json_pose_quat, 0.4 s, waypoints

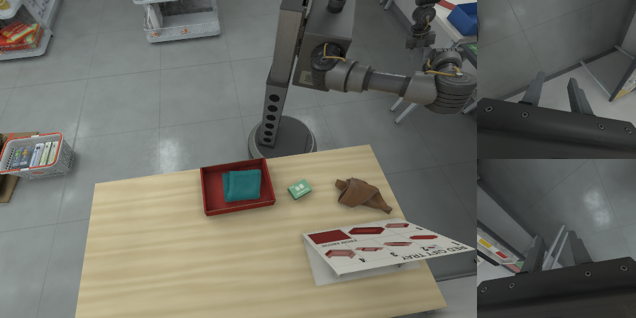R 557 -92 170, 41 25 -88, -91 1 -42, 40. L 547 185 170, 41 -26 -87, 91 -1 43, 40. Base. Camera -39 -1018 995, -15 43 -89, 96 28 -2
{"right": {"position": [0.557, -0.092, 0.170], "rotation": [0.240, -0.700, 0.670, -0.063], "gripper": 0.040}, "left": {"position": [0.547, 0.185, 0.170], "rotation": [0.243, 0.708, 0.661, 0.062], "gripper": 0.040}, "base": [0.000, 0.000, 0.000]}

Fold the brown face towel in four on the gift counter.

{"right": {"position": [0.556, -0.094, 0.170]}, "left": {"position": [0.547, 0.183, 0.170]}, "base": [0.000, 0.000, -0.246]}
